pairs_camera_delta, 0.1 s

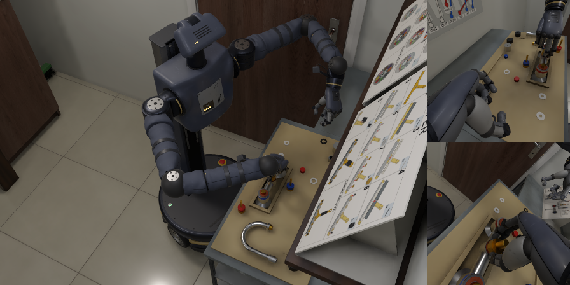R 217 121 1774, 6 63 77, 38 -73 57, 24, tips 14 26 124, 24 64 125, 6 66 125, -10 40 62, -21 39 56. L 410 -90 1864, -42 67 61, -26 -74 62, 25, tips 16 -19 106, 16 -75 108, 6 -43 74, -10 -40 66, -21 -39 59. Base. Camera 1556, -7 -63 -77

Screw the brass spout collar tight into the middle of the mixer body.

R: position x=+1 y=+0 z=-1 rotation rx=+1.9 ry=+15.6 rz=+18.8 grip=-15 thumb thumb_x=+3 thumb_y=+18 thumb_z=-5 index index_x=-2 index_y=-9 index_z=-3 middle middle_x=+0 middle_y=-8 middle_z=-3 ring ring_x=+0 ring_y=+0 ring_z=-3 little little_x=+0 little_y=+0 little_z=-1 | L: position x=+0 y=+0 z=+0 grip=+1 thumb thumb_x=+0 thumb_y=+0 thumb_z=+0 index index_x=+0 index_y=+0 index_z=+0 middle middle_x=+0 middle_y=+0 middle_z=-1 ring ring_x=+0 ring_y=+0 ring_z=-1 little little_x=+0 little_y=+0 little_z=+0 | base forward=+0 left=+0 turn_left=+0.0
